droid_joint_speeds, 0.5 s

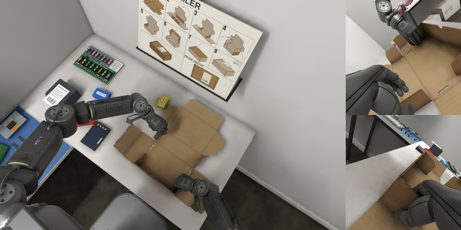R joints 59 35 -106 79 116 -38 -76, 408 -101 15, -10 -1 -100, -13 99 0, 0, tips 14 34 105, 19 44 105, 3 43 104, -11 41 102, -23 41 92. L joints 57 33 -79 63 106 -56 -72, 535 137 85, -4 0 -100, -6 100 0, 24, tips 13 -21 104, 17 -57 105, 3 -58 105, -11 -57 102, -24 -59 92. Torso joints 833. Base. Camera 325 -120 1112, 29 23 -93, 61 -79 0

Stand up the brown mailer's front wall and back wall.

[0.00, 0.00, 0.00, 0.00, 0.00, 0.00, 0.00, 0.99, 0.000, 0.000, 0.000, 0.000, 0.000, 0.000, 0.000, 0.000, 0.000, 0.000, 0.000, 0.000, 0.000, 0.000, 0.000, -0.06, -0.12, 0.04, -0.24, 0.03, -0.04, -0.20, 0.84, -0.001, -0.002, 0.001, 0.000, 0.007, 0.001, 0.000, 0.008, -0.001, 0.000, 0.008, 0.000, 0.001, 0.010, 0.000, 0.000, 0.000, 0.000, 0.000]
